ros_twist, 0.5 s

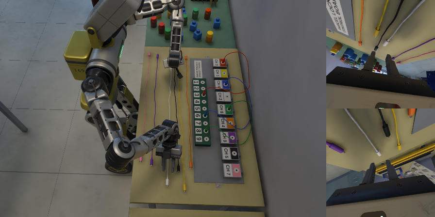R 370 -414 80, 5 -62 -78, 98 -11 15, 31. L 337 231 81, -5 63 -78, -95 -26 -15, 31. Base. Camera 381 -786 1205, -5 52 -85, 99 11 0

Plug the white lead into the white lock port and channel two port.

right_twist: {linear: {x: -0.004, y: -0.021, z: -0.055}, angular: {x: -0.30, y: 0.29, z: 0.29}}
right_gripper: {position: 0.031}
left_twist: {linear: {x: -0.013, y: -0.007, z: -0.055}, angular: {x: 0.28, y: 0.32, z: -0.29}}
left_gripper: {position: 0.031}
cmd_vel: {linear: {x: 0.000, y: 0.000}, angular: {z: 0.000}}
